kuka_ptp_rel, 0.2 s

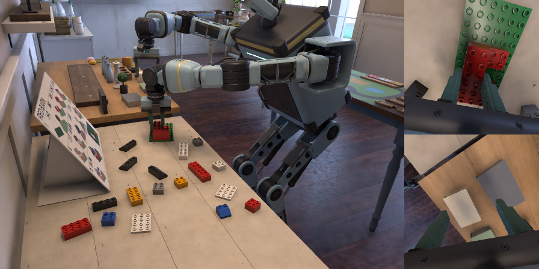R joints 141 49 -103 92 102 -90 -30, 557 -304 180, 1 0 -100, 95 -32 1, 77. L joints 120 -4 -98 51 -87 82 -54, 607 -28 43, 0 0 -100, -95 32 0, 31. Torso joints 318. Base. Camera 937 1053 561, -39 -81 -44, -90 43 3

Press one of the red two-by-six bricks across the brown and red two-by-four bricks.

L: PTP_REL {A1 0.11, A2 -0.04, A3 0.08, A4 -0.16, A5 0.06, A6 0.13, A7 -0.13}
L: GRIP(0.0)
